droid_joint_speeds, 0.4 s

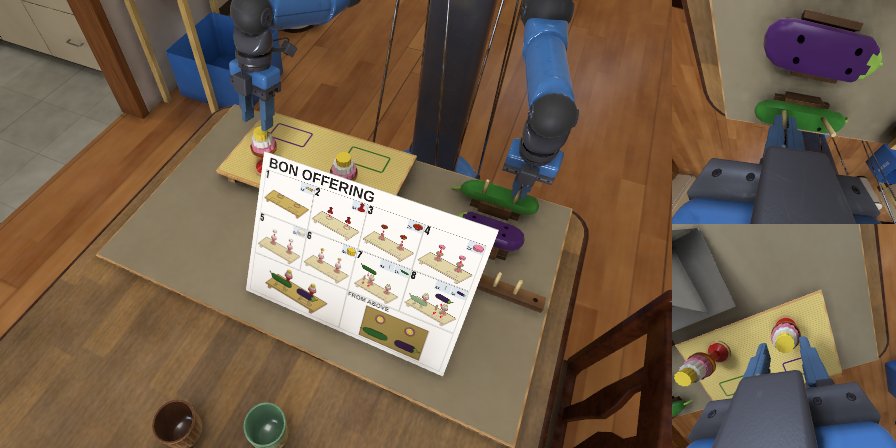R joints 8 1 111 0 -102 2, 468 -268 921, 17 -3 -98, -16 -99 0, 43. L joints 13 -9 104 -2 -102 -14, 344 285 824, -13 0 -99, 0 -100 0, 7. Torso joints 755. Base. Camera 1095 247 1595, -53 -29 -80, -44 90 -3

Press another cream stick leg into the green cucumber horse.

[0.00, 0.00, 0.00, 0.00, 0.00, 0.00, 0.54, -0.01, 0.04, -0.13, -0.02, 0.02, 0.01, 1.00, 0.000, 0.000, 0.000, 0.000]
